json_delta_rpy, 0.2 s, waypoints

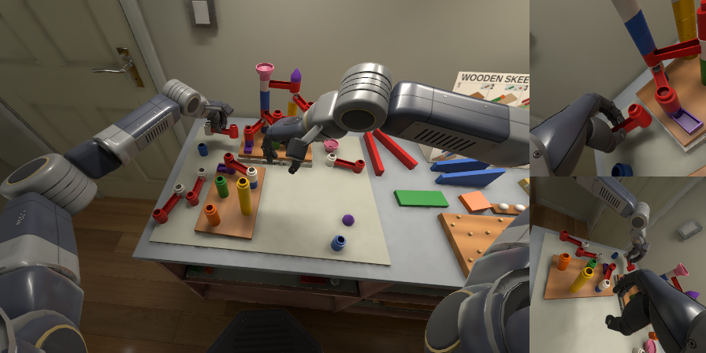R 441 -60 1030, 3 -1 -100, 71 70 1, 43, tips 15 18 124, 24 76 126, 6 75 125, -10 41 65, -22 40 59. L 712 120 918, 11 -3 -99, -95 28 -11, 10, tips 16 -36 122, 23 -60 125, 6 -62 125, -10 -43 56, -22 -42 51. Base. Camera 110 -4 1397, 62 -3 -78, -5 -100 0

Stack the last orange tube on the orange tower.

{"right": {"position": {"x": 11.6, "y": -49.1, "z": -14.5}, "rotation": {"roll": -1.0, "pitch": -0.4, "yaw": 0.5}, "grip": 0.45, "thumb": {"thumb_x": 0.1, "thumb_y": 0.1, "thumb_z": 0.0}, "index": {"index_x": 0.0, "index_y": -0.2, "index_z": 0.1}, "middle": {"middle_x": 0.0, "middle_y": 0.4, "middle_z": 0.7}, "ring": {"ring_x": 0.0, "ring_y": 0.0, "ring_z": 0.1}, "little": {"little_x": 0.2, "little_y": 0.0, "little_z": -0.2}}, "left": {"position": {"x": -48.8, "y": -14.5, "z": 15.4}, "rotation": {"roll": 0.0, "pitch": 0.0, "yaw": 8.0}, "grip": 0.00, "thumb": {"thumb_x": 2.0, "thumb_y": -15.0, "thumb_z": -5.0}, "index": {"index_x": -1.3, "index_y": 9.9, "index_z": -3.7}, "middle": {"middle_x": 0.0, "middle_y": 12.0, "middle_z": -5.0}, "ring": {"ring_x": 0.1, "ring_y": 0.4, "ring_z": 0.0}, "little": {"little_x": 0.5, "little_y": 0.3, "little_z": 0.2}}}
